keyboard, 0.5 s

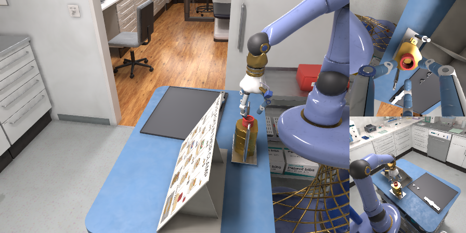R 255 578 855, -1 100 0, -98 -1 20, 51, tips 0 -34 147, 30 17 147, -29 17 147. Base. Camera 779, -2 57 82, 100 4 0

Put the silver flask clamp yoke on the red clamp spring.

> a4 r44 w23 z12 thumb 0 -6 0 index 5 3 0 middle -6 3 0
